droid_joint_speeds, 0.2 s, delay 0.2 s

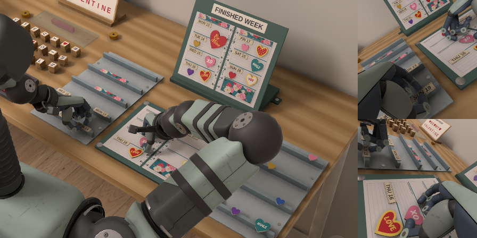R joints 125 32 47 118 18 2 -31, 456 -22 2, -20 32 -93, 85 53 0, 19, tips 13 17 91, 14 61 91, 6 36 62, -8 34 55. L joints 129 58 52 138 41 18 -17, 420 130 12, -5 -37 -93, -99 14 0, 3, tips 14 -26 91, 15 -48 92, 6 -37 58, -8 -35 51. Torso joints 549. Base. Camera -338 -545 1011, 63 34 -70, 47 -88 0

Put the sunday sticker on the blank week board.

[-0.17, 0.03, 0.03, 0.02, -0.27, 0.54, -0.13, 0.76, 0.000, 0.000, 0.000, 0.000, 0.000, 0.000, 0.000, 0.000, 0.000, 0.000, 0.000, 0.000, 0.03, 0.00, 0.01, 0.01, 0.02, -0.03, 0.03, 1.00, 0.000, 0.000, 0.000, 0.000, 0.000, 0.000, 0.000, 0.000, 0.000, 0.000, 0.000, 0.000, 0.000, 0.000, 0.000, 0.00]
